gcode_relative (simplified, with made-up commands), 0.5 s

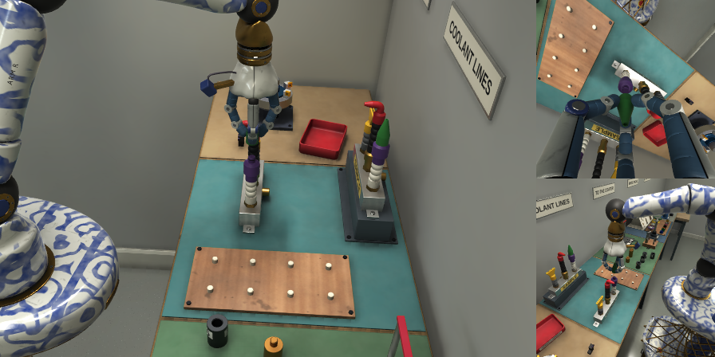R 439 278 212, 1 0 -100, -17 99 0, 18, tips 0 -17 145, 15 8 145, -14 8 145. Base. Camera 573 -573 760, -9 79 -61, 99 15 4

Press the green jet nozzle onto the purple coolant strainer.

G91 G1 X-0.2 Y0.1 Z-20.5 A0.0 B0.0 C0.0 S14.4
M100 (thumb) 0.0 13.5 -10.0
M100 (index) -16.0 -8.9 -17.0
M100 (middle) 15.5 -9.3 -16.0
